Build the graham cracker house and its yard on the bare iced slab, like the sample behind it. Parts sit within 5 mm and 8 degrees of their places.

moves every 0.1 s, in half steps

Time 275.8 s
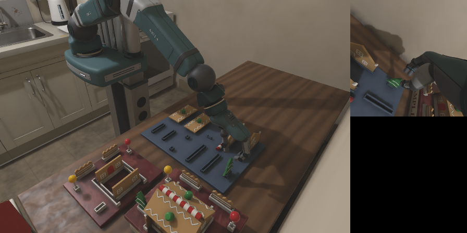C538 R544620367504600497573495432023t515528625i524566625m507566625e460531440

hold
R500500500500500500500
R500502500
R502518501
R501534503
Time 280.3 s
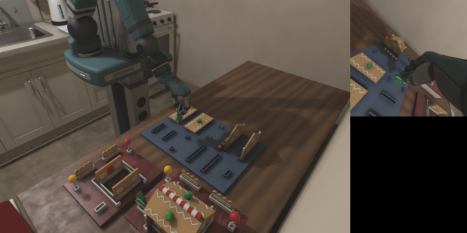C538 R506614412504600497576495435001t515540625i524556625m506556625e437494464

R502500501
hold
hold
B503500500
B510500500
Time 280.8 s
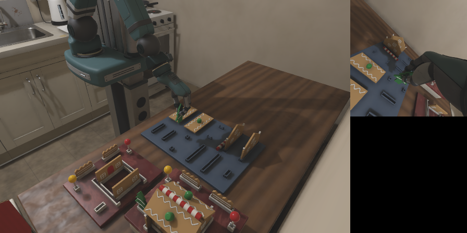C538 R506614411504600498576495435001t515540625i524556625m506556625e437494464

B521500500
R496500499500498500500 B532500500
B542500500
B550500499
B556500499
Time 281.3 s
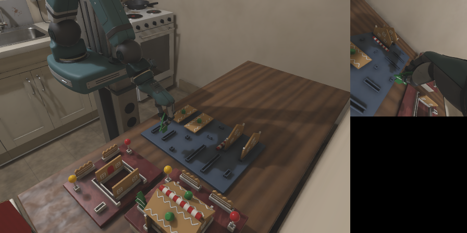C538 R493614398504600497576495436001t515540625i524556625m506556625e424494450

B561500500
B565500500
B566500499
B565500499
B562500500
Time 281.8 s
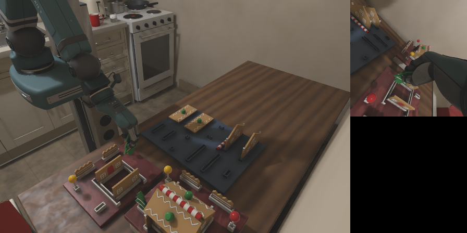C538 R468614372504600497576495435001t515540625i524556625m506556625e399494424

R502500501500500500500 B557500500
B551500500
B543500499
B533500500
B523500500
